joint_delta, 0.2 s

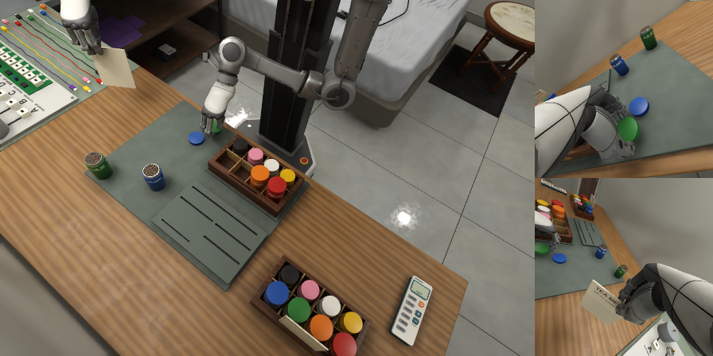R joints 73 87 -111 128 31 -19 54, 523 -307 222, 1 0 -100, 77 64 1, 0, tips 18 46 133, 25 60 134, 7 58 132, -11 43 71. L joints 7 11 -63 110 -26 -96 77, 415 16 49, 0 0 -100, -97 -26 0, 43, tips 14 -20 134, 26 -80 135, 7 -80 135, -11 -44 65. Torso joints 860. Base. Camera 858 465 770, -47 -24 -85, -59 80 10

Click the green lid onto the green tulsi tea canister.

R502500499499502501499500t504520491i498490496m499491495r500500500 L549472524466533494485485t501479496i499511498m500512497r500499498
